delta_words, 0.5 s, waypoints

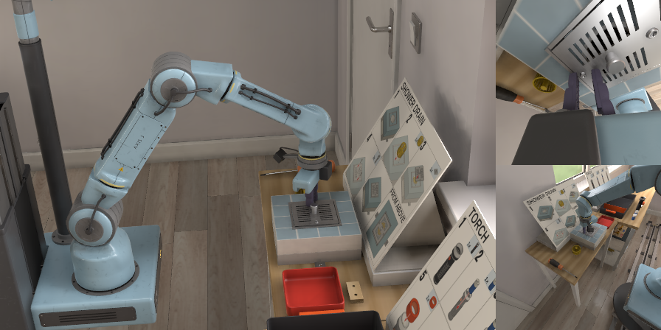R 102 988 1589, 1 100 0, -41 0 -91, 18. Base. Camera 1078, -3 49 87, 100 5 0

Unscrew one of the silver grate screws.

R right 5 near 7 cw 64 B500499500
